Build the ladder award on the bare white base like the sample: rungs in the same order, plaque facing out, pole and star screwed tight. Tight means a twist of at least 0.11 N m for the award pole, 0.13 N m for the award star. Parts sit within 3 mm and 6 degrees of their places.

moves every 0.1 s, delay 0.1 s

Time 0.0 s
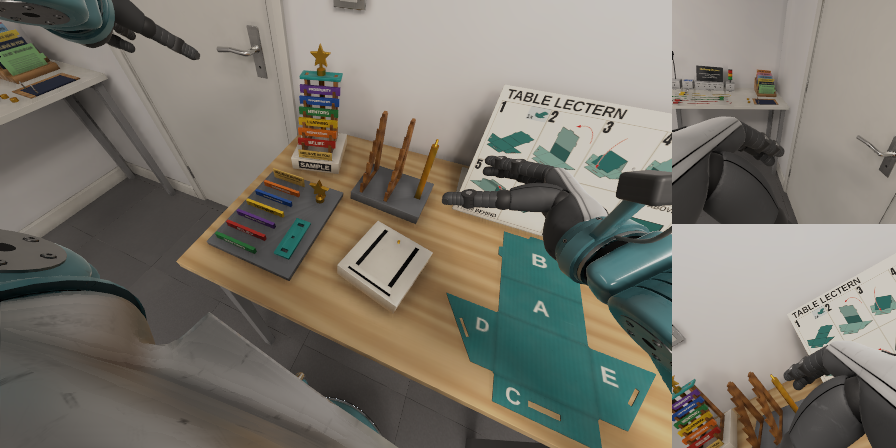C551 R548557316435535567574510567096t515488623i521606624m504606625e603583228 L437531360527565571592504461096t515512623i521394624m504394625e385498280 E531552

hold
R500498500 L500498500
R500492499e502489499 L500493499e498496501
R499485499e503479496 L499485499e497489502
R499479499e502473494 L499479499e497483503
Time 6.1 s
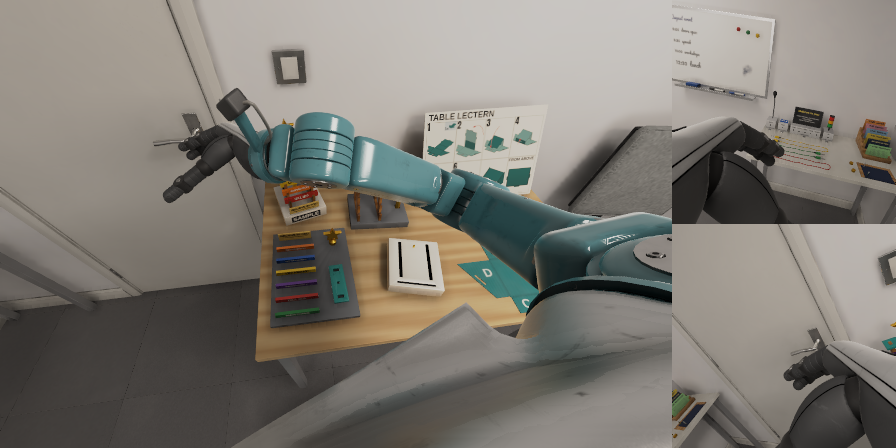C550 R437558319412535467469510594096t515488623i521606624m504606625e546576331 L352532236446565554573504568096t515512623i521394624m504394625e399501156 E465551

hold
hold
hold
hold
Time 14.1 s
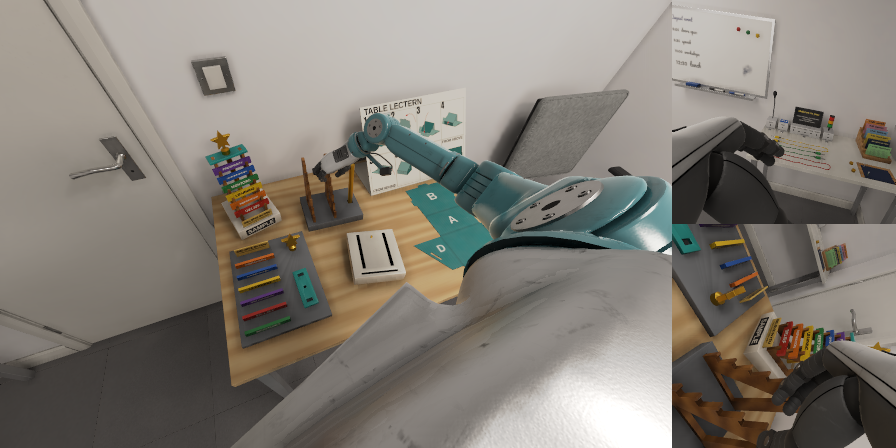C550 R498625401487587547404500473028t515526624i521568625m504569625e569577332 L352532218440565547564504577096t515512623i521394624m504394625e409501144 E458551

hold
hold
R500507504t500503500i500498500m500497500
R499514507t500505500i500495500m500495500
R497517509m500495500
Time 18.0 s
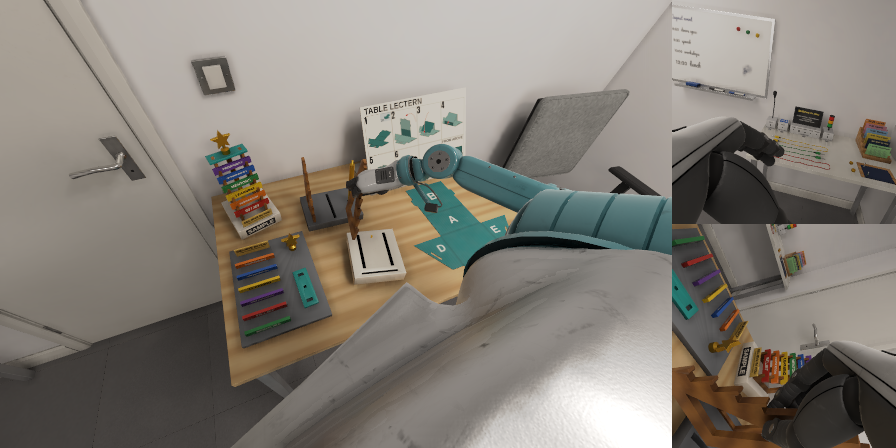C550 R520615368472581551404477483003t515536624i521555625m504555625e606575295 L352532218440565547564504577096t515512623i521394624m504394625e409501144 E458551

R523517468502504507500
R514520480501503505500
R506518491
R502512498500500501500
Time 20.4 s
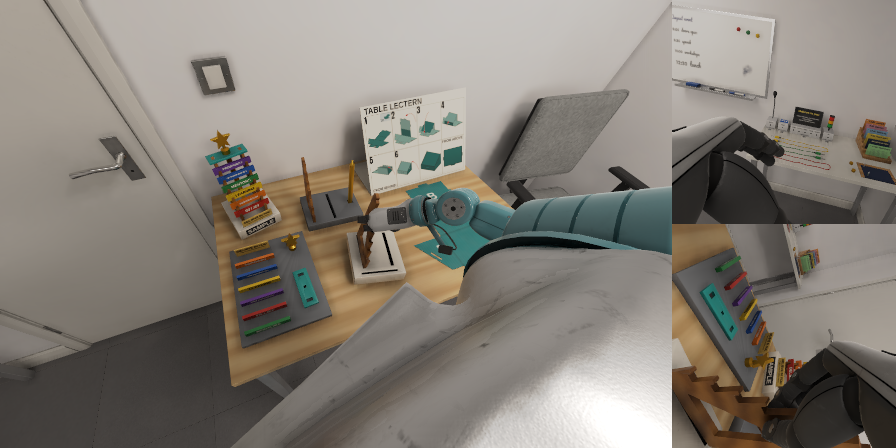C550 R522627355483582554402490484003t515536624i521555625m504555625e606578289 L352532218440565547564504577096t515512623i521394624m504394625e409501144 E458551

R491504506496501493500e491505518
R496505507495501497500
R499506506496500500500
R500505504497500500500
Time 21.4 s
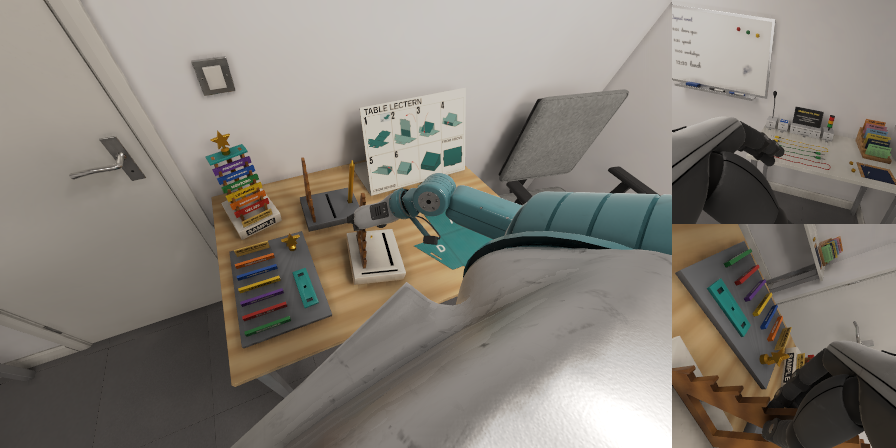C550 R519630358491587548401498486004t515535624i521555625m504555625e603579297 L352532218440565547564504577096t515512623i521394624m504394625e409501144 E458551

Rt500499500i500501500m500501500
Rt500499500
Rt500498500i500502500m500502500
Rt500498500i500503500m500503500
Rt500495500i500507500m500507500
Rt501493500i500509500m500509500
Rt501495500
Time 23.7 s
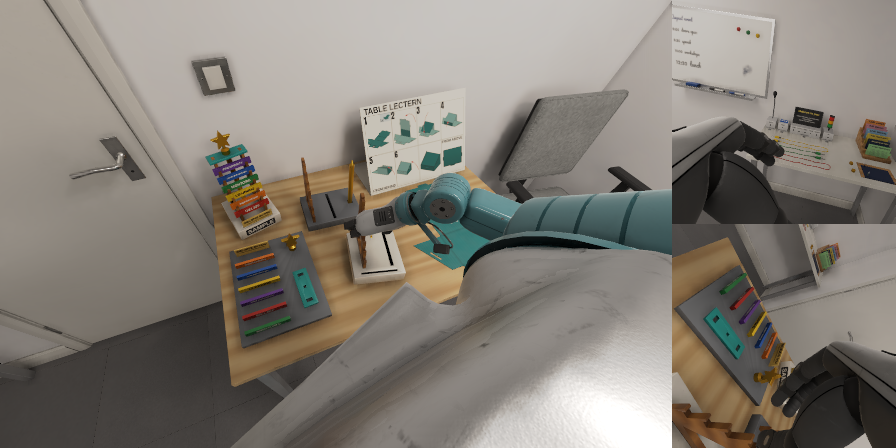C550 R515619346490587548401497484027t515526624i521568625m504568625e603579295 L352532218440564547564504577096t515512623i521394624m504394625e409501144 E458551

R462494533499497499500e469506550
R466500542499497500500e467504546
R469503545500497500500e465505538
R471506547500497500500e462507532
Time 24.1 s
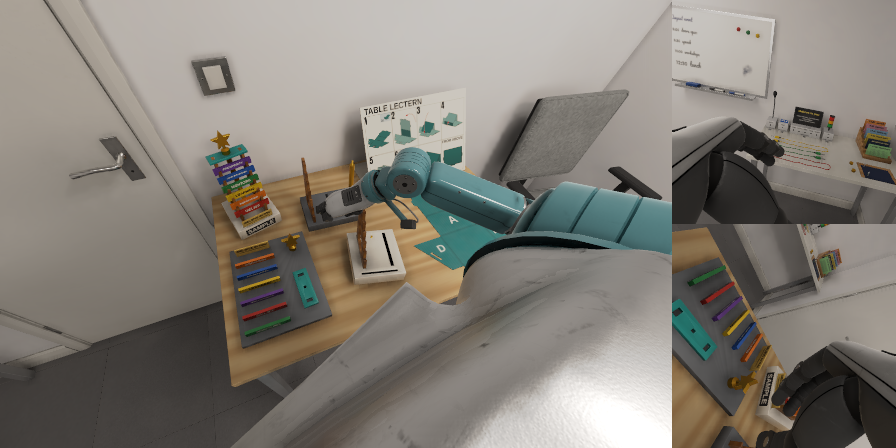C550 R500616360489588547402499479027t515526624i521568626m504568625e589581314 L352532218440565547564504577096t515512623i521394624m504394625e409501144 E458551

R472508547500497500500e460508526
R474510547500497500500e458508523
R476511546
R479512544501498501500
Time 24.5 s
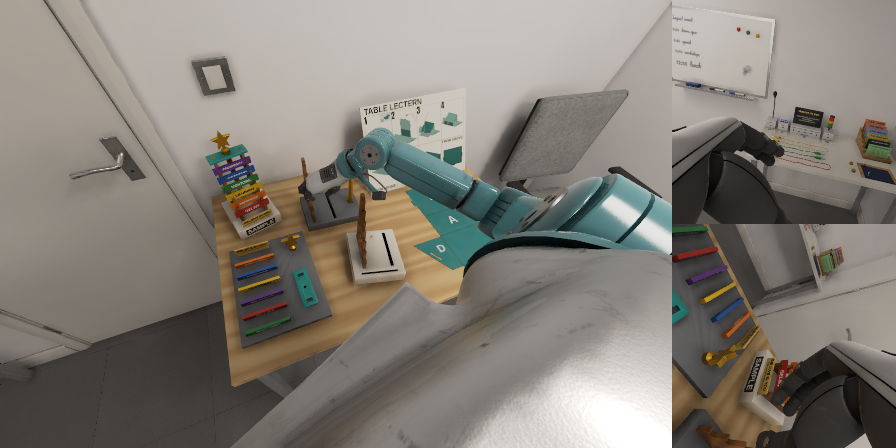C550 R489620380488588546403499475027t515525624i521568626m504568625e572584325 L352532218440565547564504577096t515512623i521394624m504394625e409501144 E458551

R483512539501497500500
R488511530
R492508520500499500500
R496504510
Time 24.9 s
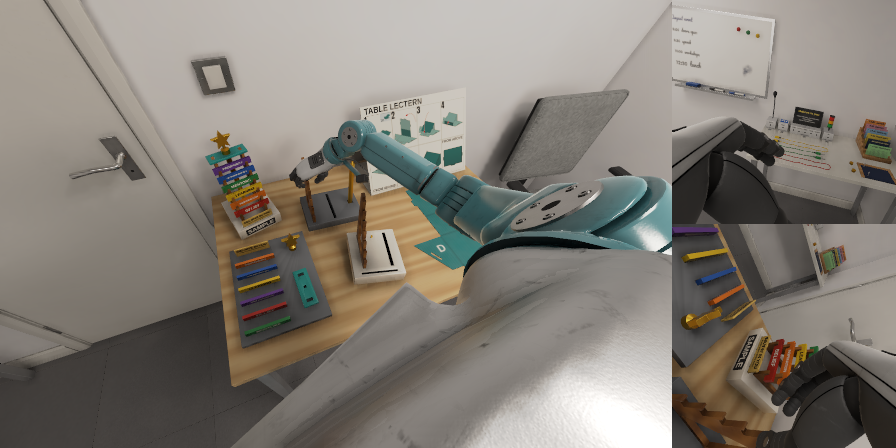C550 R482624395487588546404500473027t515525624i521568626m504568625e558583331 L352532218440565547564504577096t515512623i521394624m504394625e410501144 E458551

hold
hold
hold
R500500500
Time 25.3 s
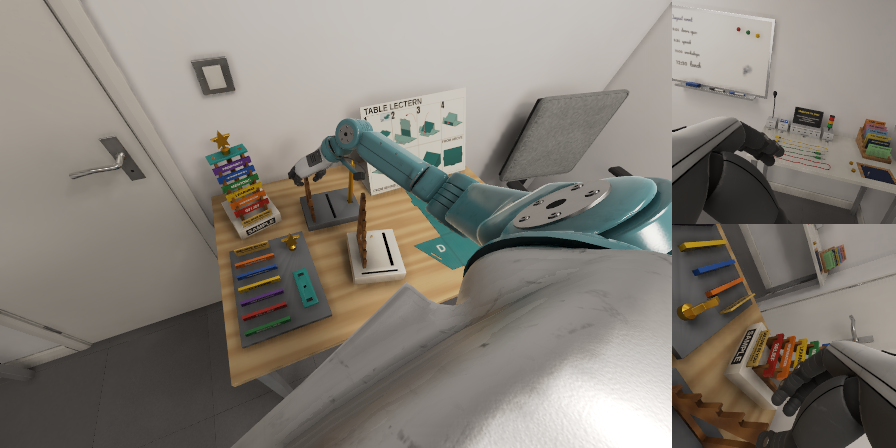C550 R482625397486588546404499472027t515525624i521568626m504568625e557583331 L352532218440565547564504577096t515512623i521394624m504394625e409501144 E458551

R500501500t500503500i500497500m500497500
R499507504t500502500i500498500m500499500
R498514507501500500500t500506499i500496499m500498499
R497516509t500504500i500497500m500497500
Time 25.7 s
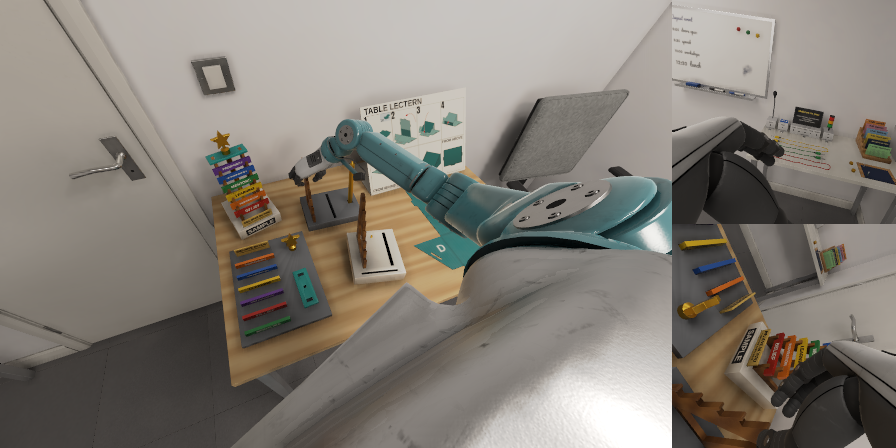C550 R481627398486588546404500472024t515527624i521566625m504566625e555584331 L352532218440564547564504577096t515512623i521394624m504394625e409501144 E458551

R497516509t500503500i500498500m500498500
R498515508t500499500
R498513507t500501500i500498500m500499500
R499508504t500505499i500496499m500498499
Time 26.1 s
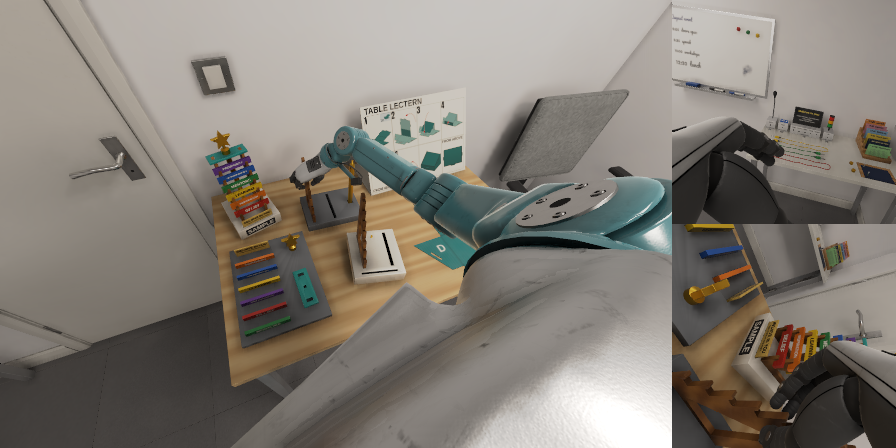C550 R480634401486587547404500472018t515530624i521564625m504564625e550584331 L352532218440565547564504577096t515512623i521394624m504394625e409501144 E458551

Rt500501500i500499500m500499500
R500500500i500501500
Rt500500501i500499501m500498501
Rt500503500i500496500m500495500
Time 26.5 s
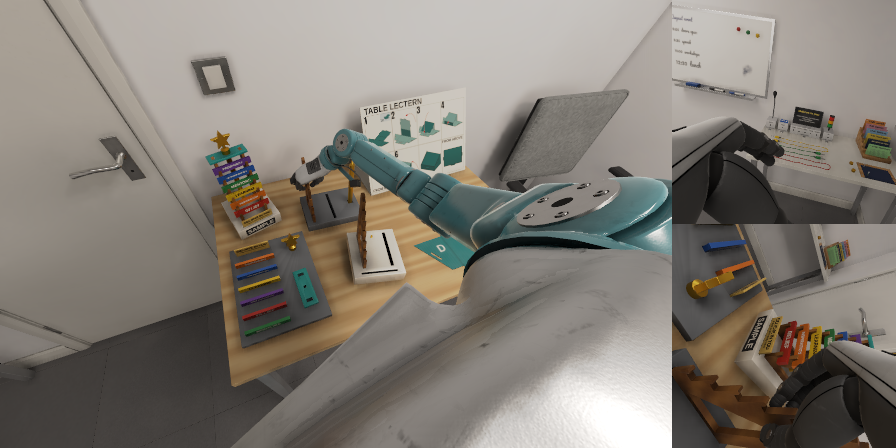C550 R480635402486587547404500472015t515532624i521562625m504563625e550584331 L352532218440565547564504577096t515512623i521394624m504394625e409501144 E458551

Rt500504500i500495500m500495500
Rt500505500i500494500m500494500
Ri500495500m500495500
Rt500502500i500494500m500494500
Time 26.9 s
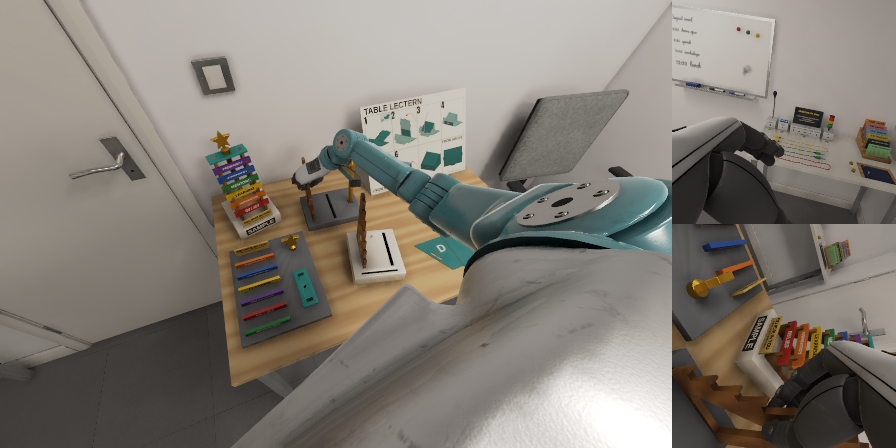C550 R480635402486587547404500472006t515536625i521556626m504556626e550584331 L352532218440565547564504577096t515512623i521394624m504394625e409501144 E458551

Ri500498499m500499499
Rt500507498i500496498m500499499
Rt501512496i499495497m501499498
Rt501512496i499494498m501497499
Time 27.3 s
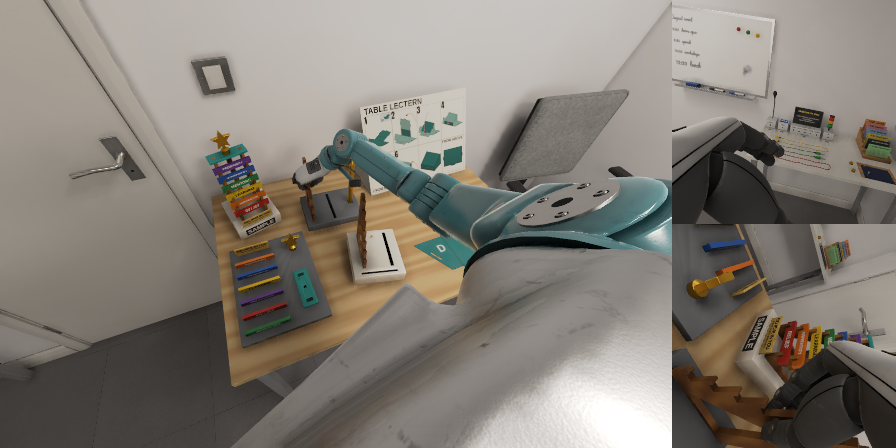C550 R480635402486587547404500472004t515536624i521555626m504556625e550584331 L352532218440565547564504577096t515512623i521394624m504394625e409501144 E458551

Ri499492497m500496498
hold
hold
R500491501
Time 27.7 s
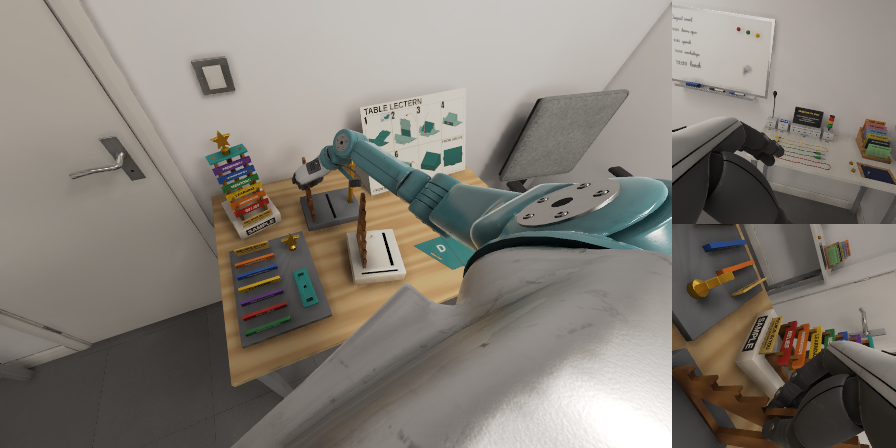C550 R480635402486587547404500472003t515537624i521555625m504556625e550584331 L352532218440565547564504577096t515512623i521394624m504394625e409501144 E458551

R500482501
R500478500
R502479499
R513482497500501501500
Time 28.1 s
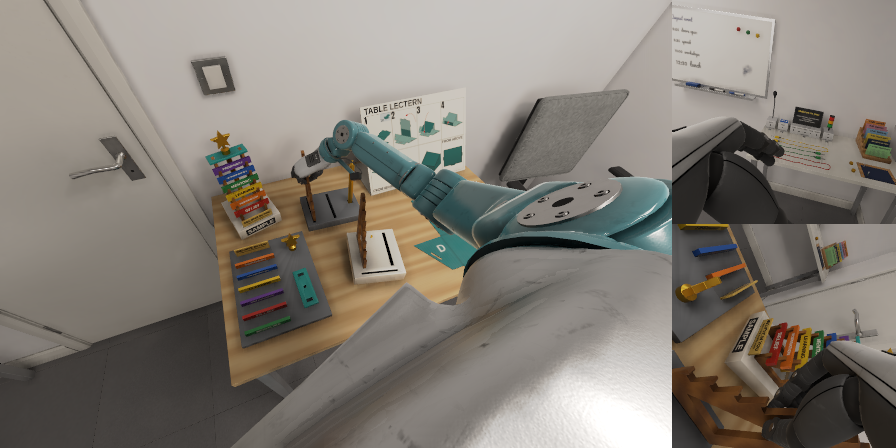C550 R480627402486587547404500472003t515537624i521555625m504556625e552582333 L352532218440565547564504577096t515512623i521394624m504394625e409501144 E458551

R527486494500501502500
R540491490500501503500
R549494488500502504500
R552496486500502504500
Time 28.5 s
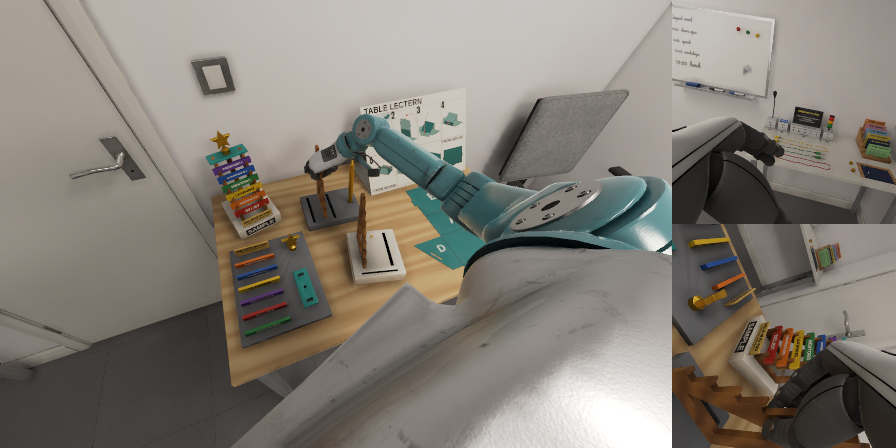C550 R496622398484586548403496475003t515537624i521555625m504556625e569582328 L352532218440565547564504577096t515512623i521394624m504394625e409501144 E458551

R552495485501502504500
R552495483501502505500
R551495481501503505500
R550496479501503504500e537497464
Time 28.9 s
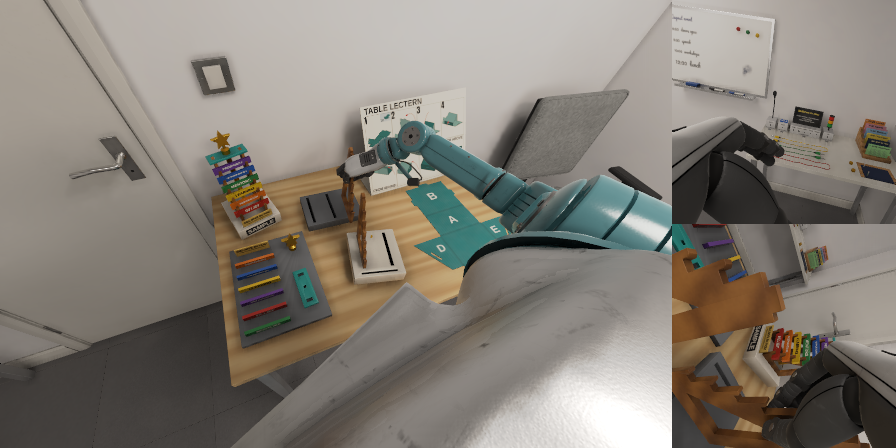C550 R518620391480584550403489478003t515537624i521555625m504556625e591578316 L352532218440565547564504576096t515512623i521394624m504394625e409501144 E458551

R549497476501503504500e531502459
R548498473501503505500
R546499470501504506500
R539501463500504507500
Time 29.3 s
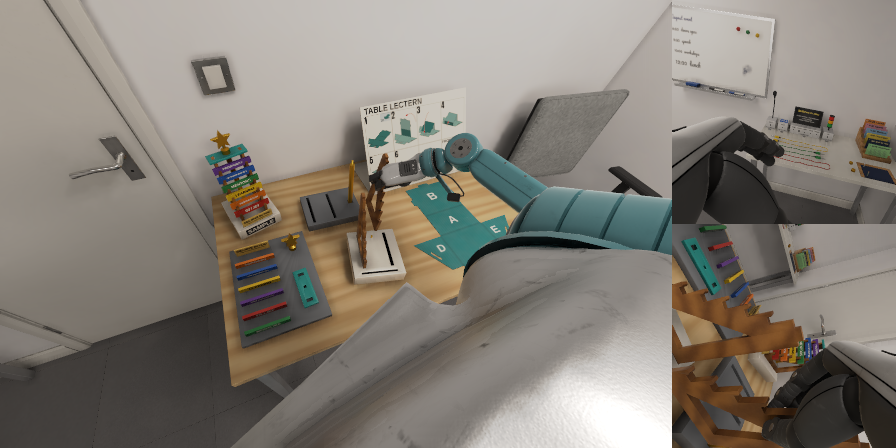C550 R538618379475581553403482482003t515537624i521555625m504556625e602580297 L352532218440565547564504576096t515512623i521394624m504394625e409501144 E458551

R531503456500504508500
R522506455500503508500
R514510460500502507500
R507514475499501505500
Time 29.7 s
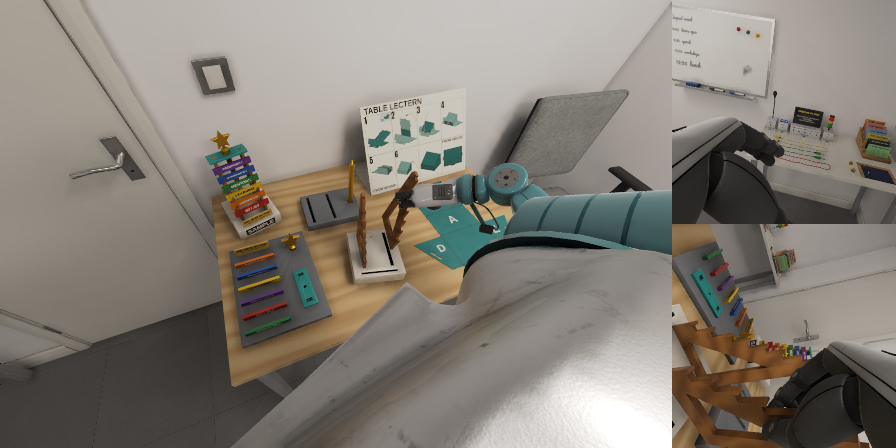C550 R547620362469578555405472486003t515537624i521555625m504556625e603585273 L352532218440564547564504577096t515512623i521394624m504394625e409501144 E458551

R503515490
R500511497
R500506499
R500502499
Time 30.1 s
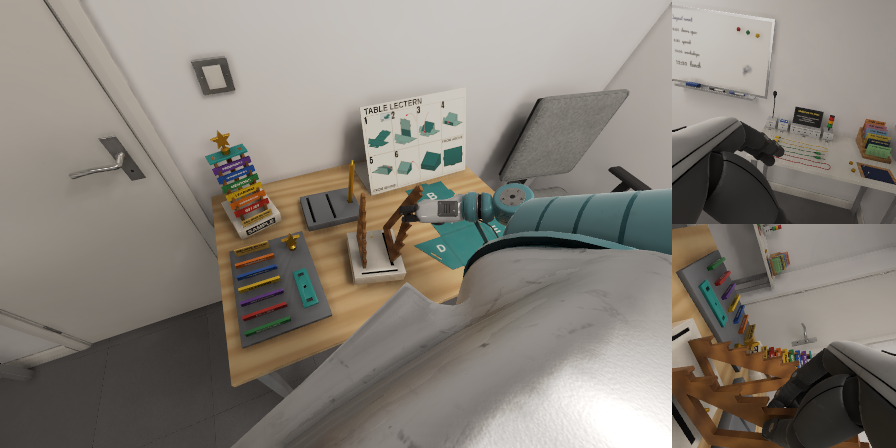C550 R548624359467577554406470487003t515537624i521555625m504556625e601587270 L352532218440565547564504577096t515512623i521394624m504394625e409501144 E458551

Re502498500
hold
hold
R500501501500499502500
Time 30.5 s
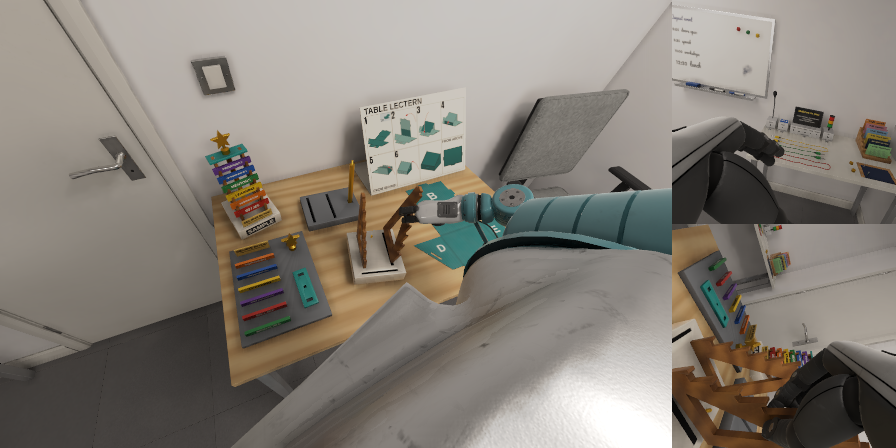C550 R548624358467578554406470487003t515537624i521555625m504556625e601587270 L352532218440565547564504577096t515512623i521394624m504394625e409501144 E458551

R501503501500498503500
R501504500
R500503500
R500502500
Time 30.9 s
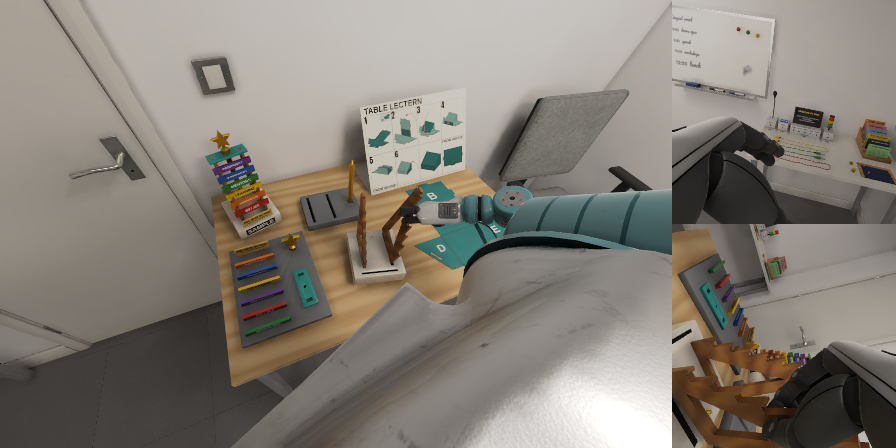C550 R548626359464577554407467485003t515537624i521555625m504556625e600588271 L352532218440565547564504577096t515512623i521394624m504394625e409501144 E458551

R501502499
R502502499
R503502499
R502501499500500499500
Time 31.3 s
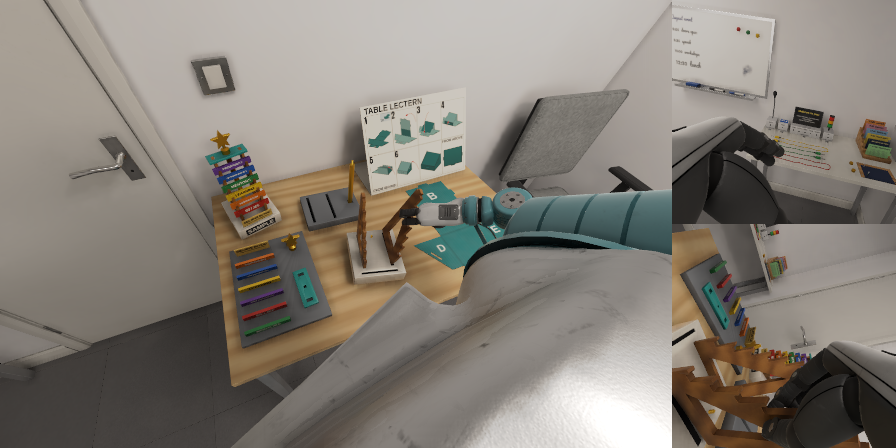C550 R549626358465577554407467485003t515537624i521555625m504556625e600588270 L352532218440565547564504577096t515512623i521394624m504394625e410501144 E458551

R499501499500500497500
R493500498501500492500
R488499496501501488500
R484498496500502486500
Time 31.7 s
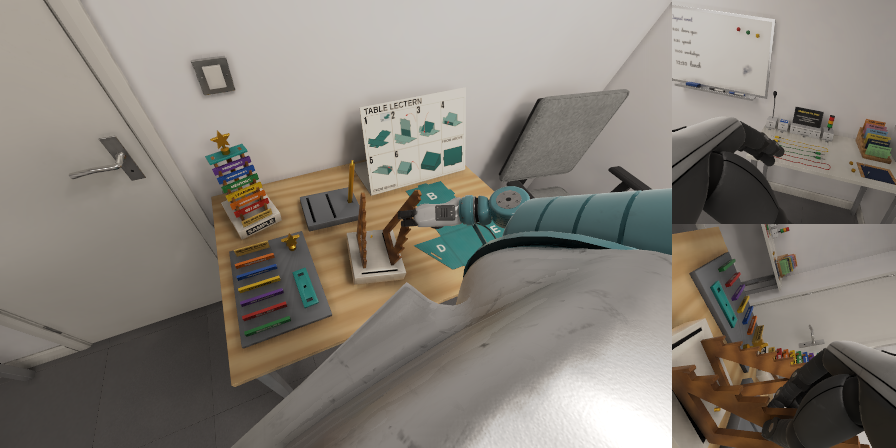C550 R547627357473580554404477486003t515537624i521555625m504555625e602585270 L352532218440565547564504577096t515512623i521394624m504394625e409501144 E458551

R482499498500501486500
R483501500499501487500
R486502503498501489500
R491504505496500494500
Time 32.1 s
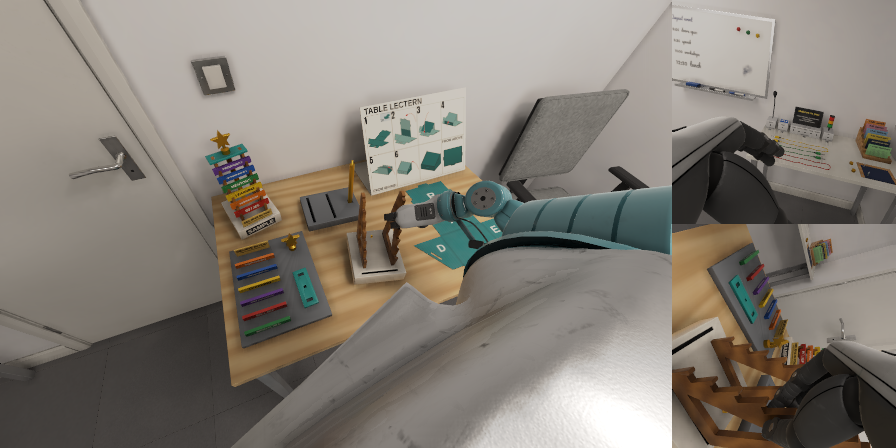C550 R541627357490584553401496488003t515537624i521555625m504555625e606581277 L352532218440565547564504577096t515512623i521394624m504394625e410501144 E458551

R496505506495500498500
R499505506496500499500
R499504505497500500500
R499503502
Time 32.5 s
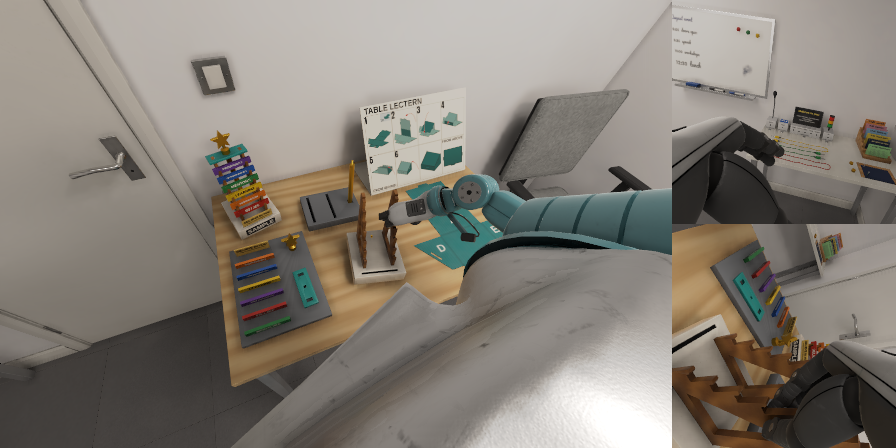C550 R539629360492587548401498488003t515537624i521555625m504555625e605581283 L352532218440565547564504577096t515512623i521394624m504394625e409501144 E458551

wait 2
Rt500506499i500496499m500498500
Rt501500500i500499500m500499500
Rt500499500i500501500m500501500
Rt500499500i500502500m500502500
Rt500498500i500503500m500503500
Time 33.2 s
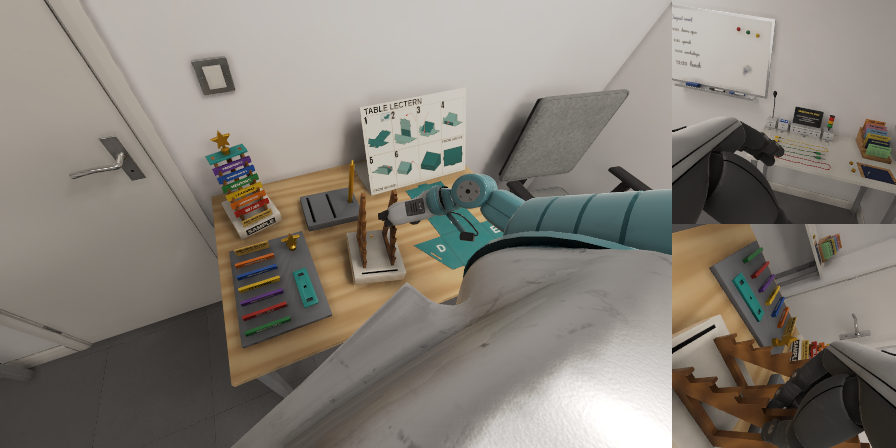C550 R539630360492587548401497488007t515535625i521557626m503557626e605581283 L352532218440565547564504577096t515512623i521394624m504394625e410501144 E458551

Rt500498500i500503500m500503500
Rt500492500i500509500m500509500
Rt500494500
hold
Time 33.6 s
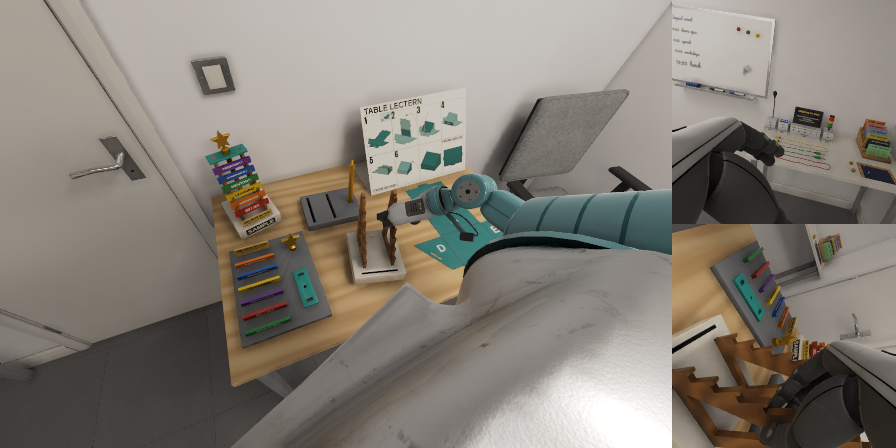C550 R539630360492587548401497488020t515529625i521564626m503565626e605581283 L352532218440565547564504577096t515512623i521394624m504394625e410501144 E458551

hold
Rm501500500
hold
hold
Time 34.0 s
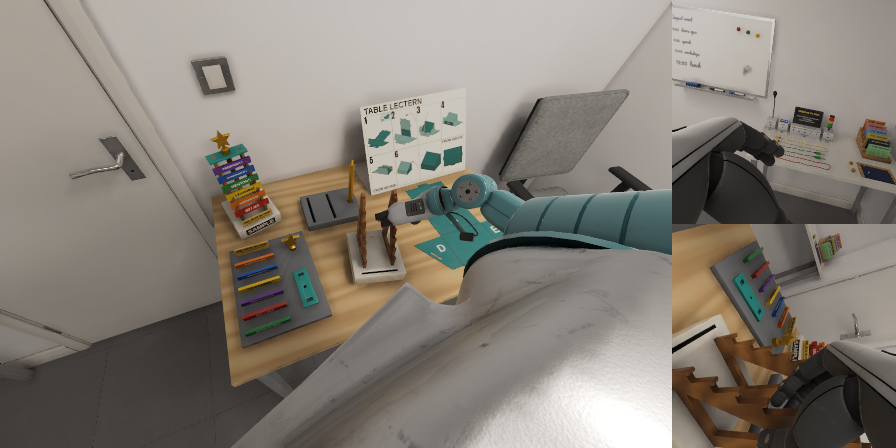C550 R539630360492587548401497488023t515528625i521566626m504566626e605581283 L352532218440565547564504577096t515512623i521394624m504394625e410501144 E458551

hold
hold
hold
hold
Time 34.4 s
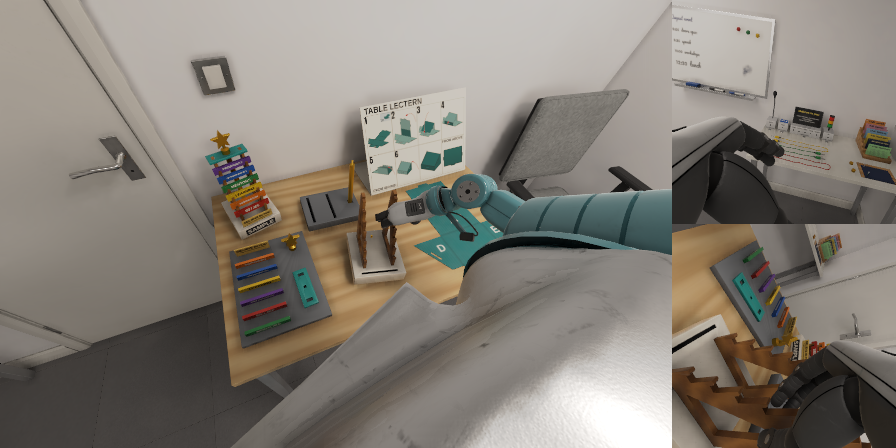C550 R539630360492587548401497488023t515528625i521566626m504566626e605581283 L352532218440565547564504577096t515512623i521394624m504394625e410501144 E458551

R501492493
R502484484
R502479472500501501500
R498478465499503501500t500503500i500496500m500497500
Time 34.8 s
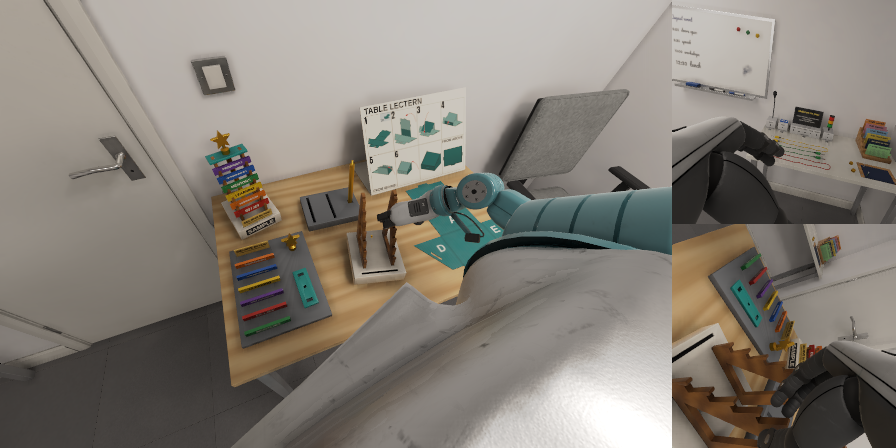C550 R540624353491587548401497488023t515528625i521566626m504566626e607579277 L352532218440565547564504577096t515512623i521394624m504394625e410501144 E458551

R481481474497508502500t501505499i500496499m500498499
R463486490495514503500t500503500m500497500
R453489502494517504500t500501500i500499500
R450491507494518505500e465536525
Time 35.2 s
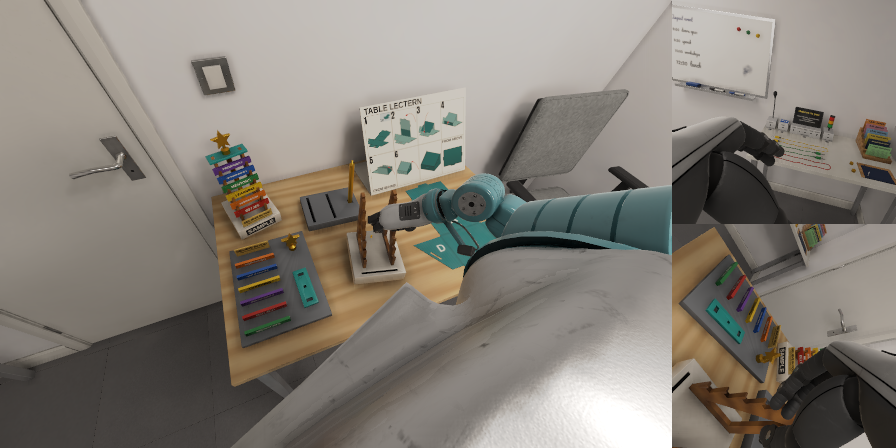C550 R527618347496590544400493506016t515531624i521562625m504563626e603585277 L352532218440565547564504577096t515512623i521394624m504394625e410501144 E458551

R450493508495518507500e455540522
R449495508495518508500e448539518
R448498509496518509500e444535511
R447500509497517510500e440531503
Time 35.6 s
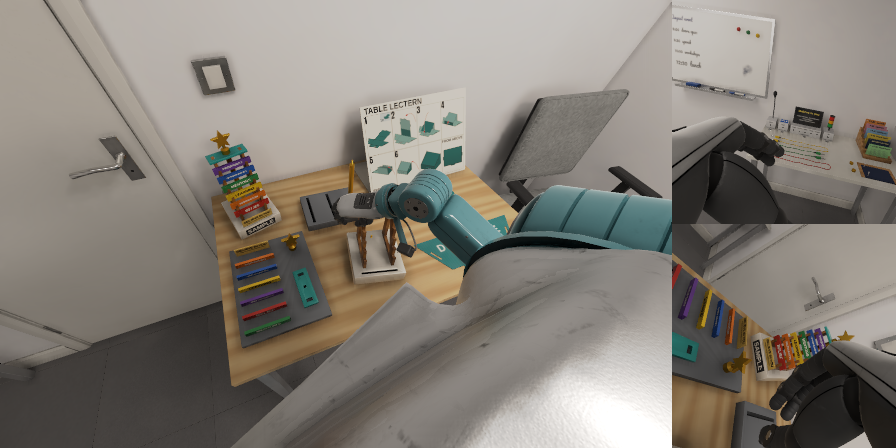C550 R505616351497592538407484533016t515531625i521563626m504563626e581601285 L352532218440564547564504577096t515512623i521394624m504394625e409501144 E458551

R447502508498516512500
R447505508499515512500
R447509508499515511500e451512495
R448512508497516510500e460506504
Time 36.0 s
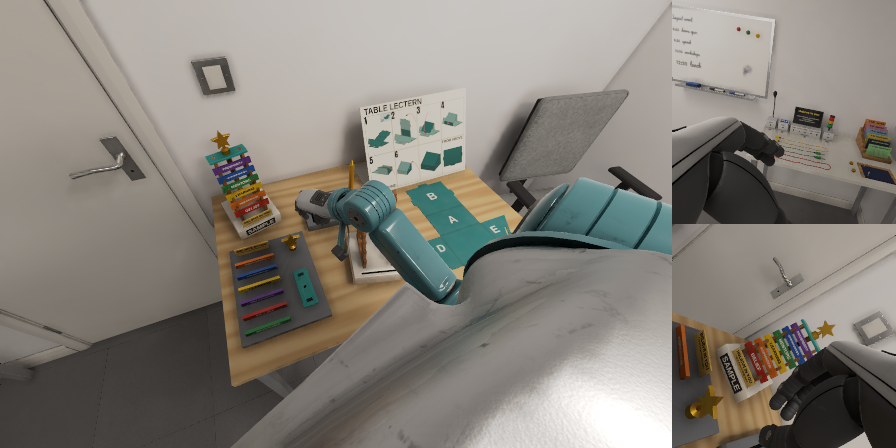C550 R482618354491593537421471554016t515531625i521563626m504563626e557610284 L352532218440565547564504577096t515512623i521394624m504394625e409501144 E458551

R450518508495517508500e463502511
R452523509493517506500e463499515
R455528509491516504500e463495519
R459531508489515502500e465491523
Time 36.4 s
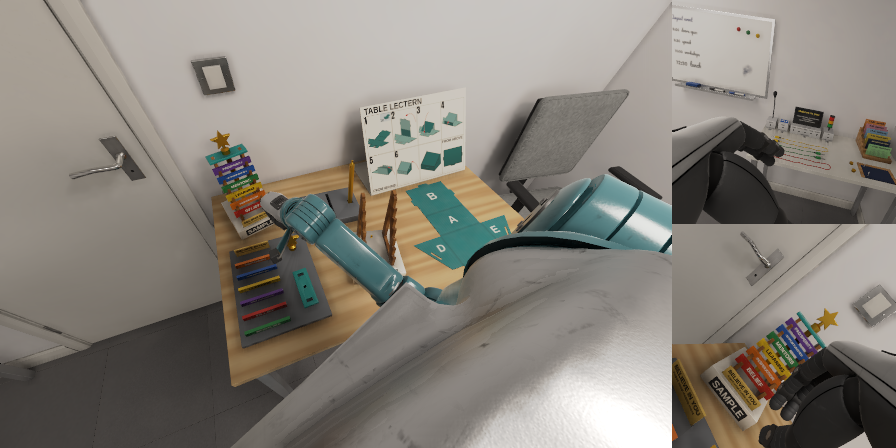C550 R461627358490595530440471574016t515531625i521563626m504563626e540610290 L352532218440565547564504577096t515512623i521394624m504394625e409501144 E458551

R464534507487515499500e467488527
R468536507486514498500e467484529
R471536507486513498500e467481529
R473533507487512498500e466478526
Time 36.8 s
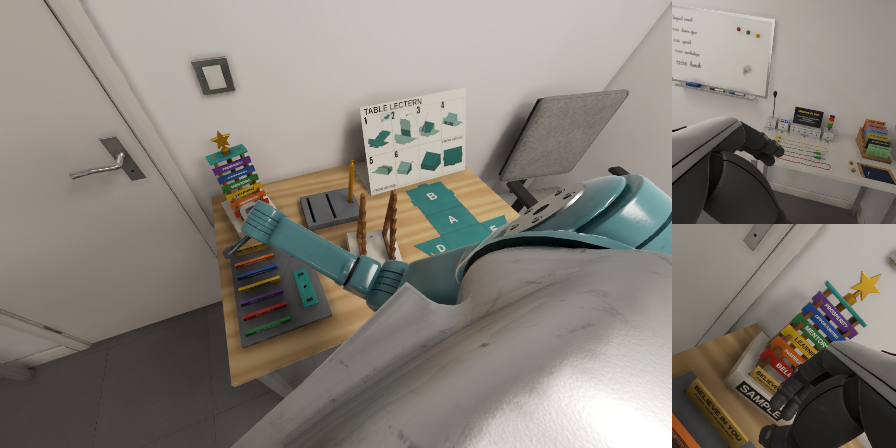C550 R446642360497599512457488589016t515531625i521563626m504563626e525603302 L352532218440565547564504577096t515512623i521394624m504394625e409501144 E458551

R479526506489510498500e469481516
R486518504492507499500e475486507
R493510501
R498503500499501500500
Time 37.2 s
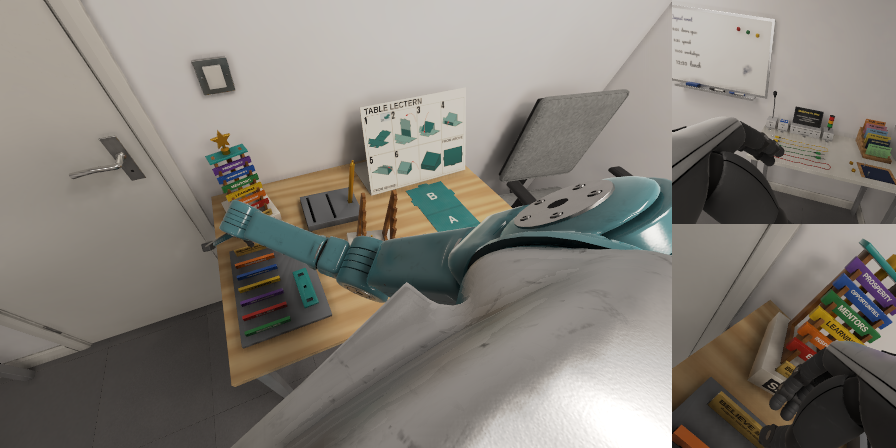C550 R439650361500600500466500594016t515531625i521563626m504563626e515597307 L352532218440565547564504577096t515512623i521394624m504394625e410501144 E458551

hold
hold
R500507500t500501500i500499500m500499500
R500514500
R500516499
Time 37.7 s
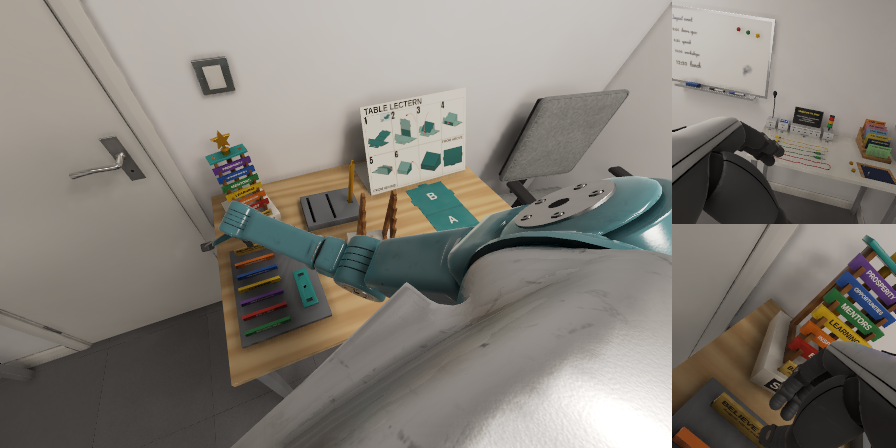C550 R440652361500600500467500594016t515531625i521562626m504562626e514597306 L352532218440565547564504577096t515512623i521394624m504394625e409501144 E458551

R500513499500499500500
R500508499
hold
R500500500
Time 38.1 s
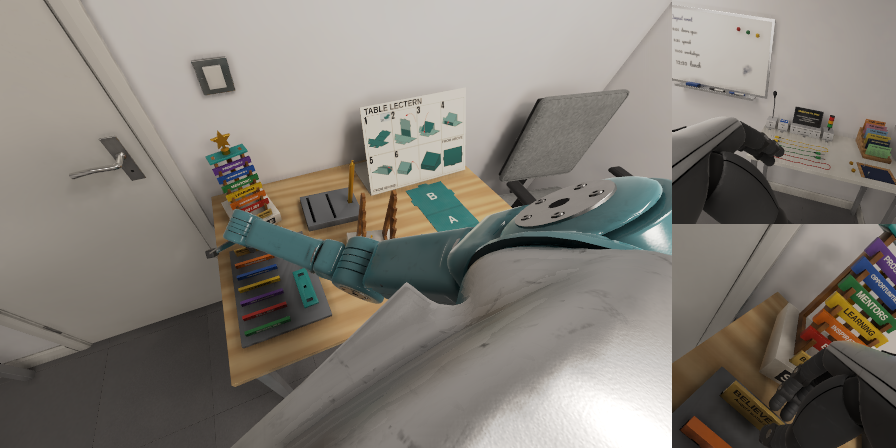C550 R439656361500600500466500594015t515532625i521562626m504562626e513597306 L352532218440565547564504577096t515512623i521394624m504394625e409501144 E458551

Rt500503500i500497500m500497500
Rt500505500i500494500m500494500
Rt500505500i500494500
Rt500505500i500494500m500494500
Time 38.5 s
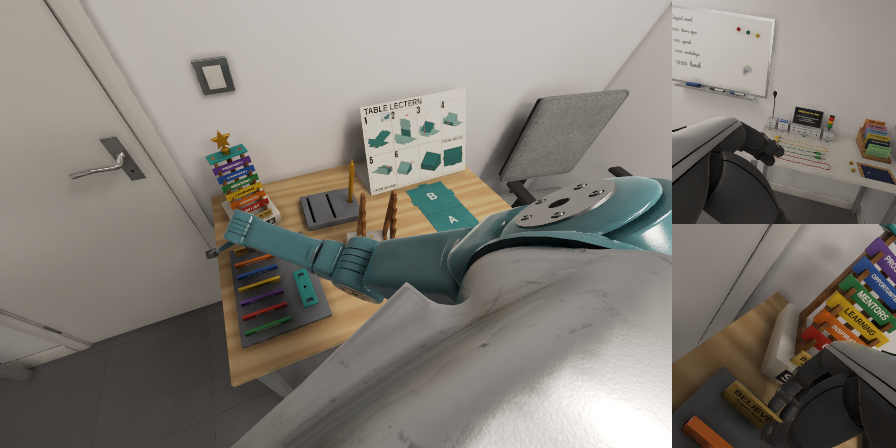C550 R440656361500600500466500594006t515536625i521557626m504557626e513597306 L352532218440565547564504577096t515512623i521394624m504394625e409501144 E458551

Rt500505500i500494500m500494500
Rt500505500
Rt500504499i500497499m500499499
Rt501508497i499495498m500498498
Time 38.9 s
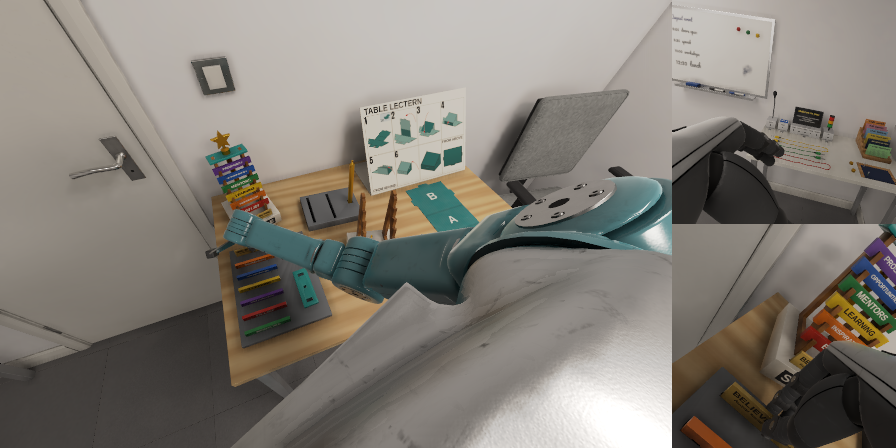C550 R439656361500600500466500594001t515538625i521553626m504554626e513597306 L352532218440565547564504577096t515512623i521394624m504394625e409501144 E458551

Rt501512495i499493496m500497497
hold
Rt501510496
hold
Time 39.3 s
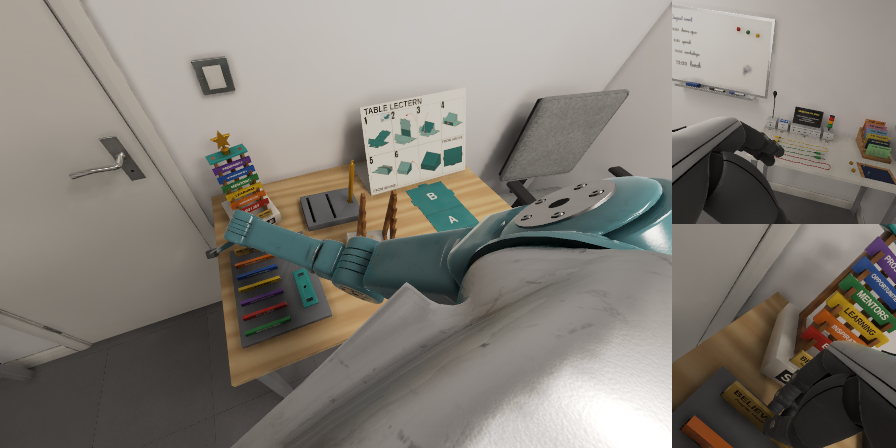C550 R440656361500600500466500594000t515539624i521553625m504554625e513597306 L352532218440565547564504577096t515512623i521394624m504394625e409501144 E458551

hold
R500491500
R500482500
R501478499
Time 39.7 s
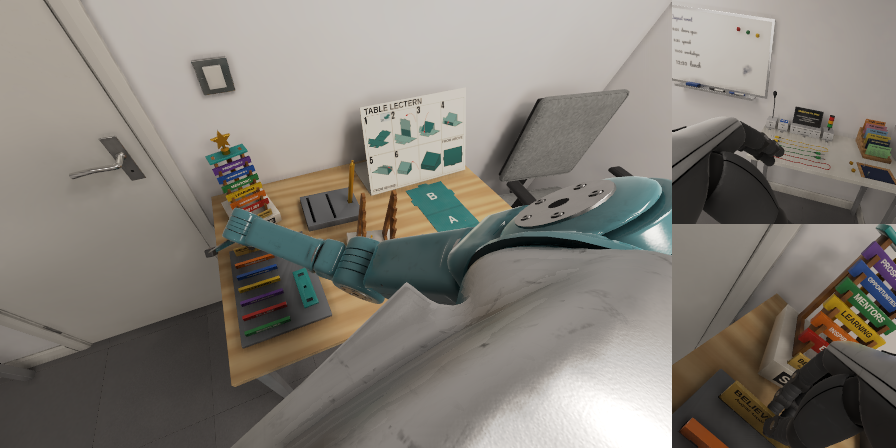C550 R440653361500600500466500594000t515539624i521553625m504554625e514597306 L352532218440565547564504577096t515512623i521394624m504394625e409501144 E458551

R503478498501501501500
R510482492505501505500e523511498
R518487484509501509500e538519491
R524490477511502511500
